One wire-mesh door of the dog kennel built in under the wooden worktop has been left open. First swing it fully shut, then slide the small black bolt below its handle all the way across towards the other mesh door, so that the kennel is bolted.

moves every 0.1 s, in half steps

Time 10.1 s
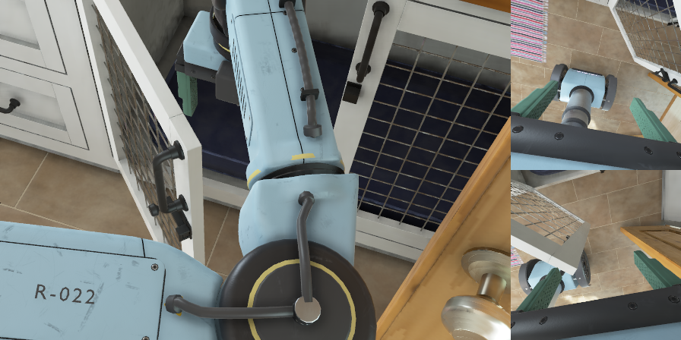C558 R498644355500600501595500470110e503599280 L400625381501600500595500469110e328583400

R500500500500500500460
R497506485502500499460
R490512460506500498460
R483524436512502496460
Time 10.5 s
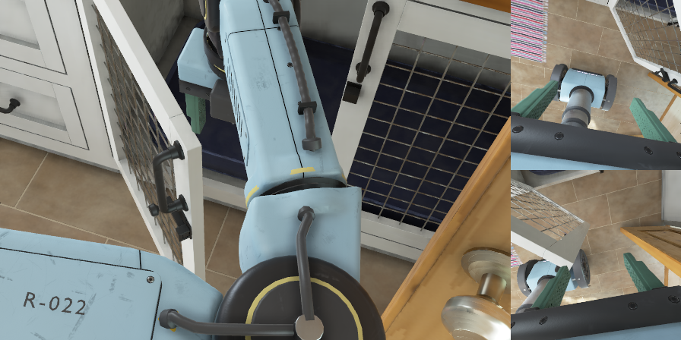C558 R496646349502600504595499469075e504595275 L400625381501600500595500469110e328583400

R473536423515504494460
R464550424518504491460
R460562435525504489460
R454570452527504490462
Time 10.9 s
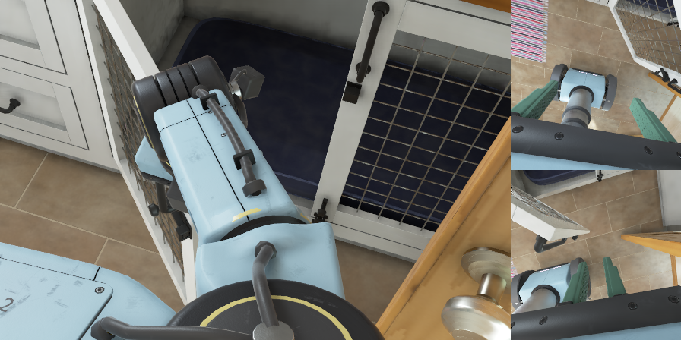C558 R489658334510598519594497466017e499571260 L400625381501600500595500469110e328583400

R451574471526504491500
R451576491526504491500
R449580508529504489500
R448580521531504487500
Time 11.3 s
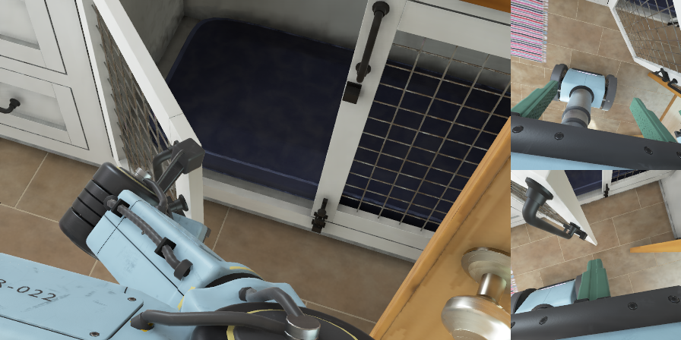C558 R478675333518591538593497463000e501578261 L400625381501600500595500469110e328583400

R449580532531504487500
R454576539529504489500
R460564537525504489500
R471546529517502493500
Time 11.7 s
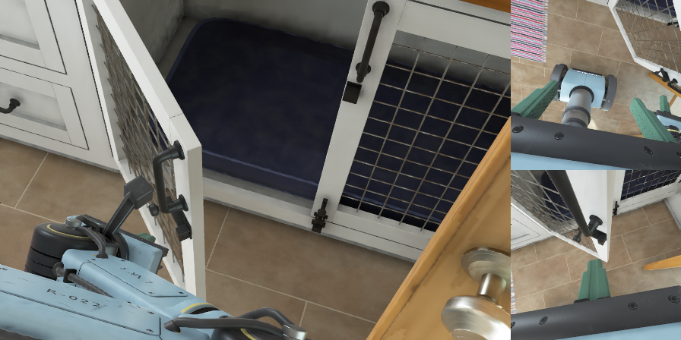C558 R468690341526580554591498459000e501603268 L400625381501600500595500469110e328583400

R486522515509500496500
hold
R501500502
hold
R500502500 L500502500
R502510499e501508504 L500510500e500510500
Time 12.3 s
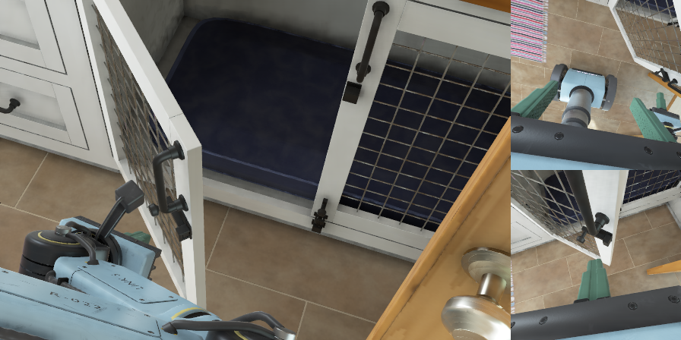C558 R467692342527578556591498459000e500609270 L400625381501600500595500469110e328583400

R500524500e501522504 L500524500e500524500
R501536502e500536503 L500538500e500536500
R500548500e498546501 L500548500e500546500
R500550500e498550501 L500550500e500548500
